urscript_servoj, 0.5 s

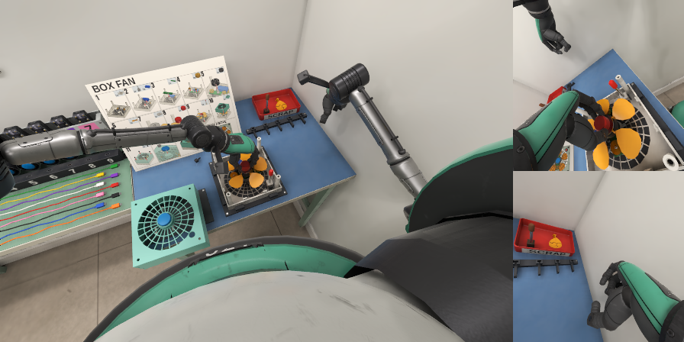R joints 10 33 -6 106 8 -83 47, 491 -364 965, 1 0 -100, 81 -59 0, 20, tips 17 22 106, 17 72 108, 6 43 75, -10 40 66, -21 39 60. L joints 77 22 -110 89 83 -28 -11, 409 -71 899, 0 0 -100, -21 98 -1, 23, tips 16 -28 124, 24 -66 125, 5 -67 125, -10 -41 57, -22 -41 52. Torso joints 392. Base. Head -15 59. Camera 72 -19 1435, 49 -13 -86, -26 -97 0
servoj([0.1746, 0.5722, -0.1071, 1.8419, 0.1360, -1.4527, 0.8230]) # right
rq_move(201) # right
set_thumb([0.017, 0.022, 0.106]) # right
set_index([0.017, 0.072, 0.108]) # right
set_middle([0.006, 0.043, 0.075]) # right
set_ring([-0.010, 0.040, 0.066]) # right
set_little([-0.021, 0.039, 0.060]) # right
servoj([1.3361, 0.3921, -1.9173, 1.5565, 1.4446, -0.4898, -0.1863]) # left
rq_move(193) # left
set_thumb([0.016, -0.028, 0.124]) # left
set_index([0.024, -0.066, 0.125]) # left
set_middle([0.005, -0.067, 0.125]) # left
set_ring([-0.010, -0.041, 0.057]) # left
set_little([-0.022, -0.041, 0.052]) # left
set_torso([0.392])
set_base([0.000, 0.000, 0.0000])
set_head([-0.2610, 1.0245])

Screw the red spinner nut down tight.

servoj([0.1763, 0.5722, -0.1069, 1.8401, 0.1373, -1.4527, 0.8219]) # right
set_thumb([0.016, 0.022, 0.106]) # right
set_index([0.016, 0.072, 0.107]) # right
set_middle([0.006, 0.043, 0.074]) # right
set_ring([-0.010, 0.040, 0.065]) # right
set_little([-0.022, 0.039, 0.059]) # right
servoj([1.1461, 0.2140, -1.5839, 1.1275, 1.8836, -1.0927, -1.3922]) # left
rq_move(232) # left
set_thumb([0.016, -0.052, 0.116]) # left
set_index([0.022, -0.052, 0.121]) # left
set_middle([0.005, -0.054, 0.120]) # left
set_ring([-0.010, -0.043, 0.056]) # left
set_little([-0.022, -0.041, 0.051]) # left
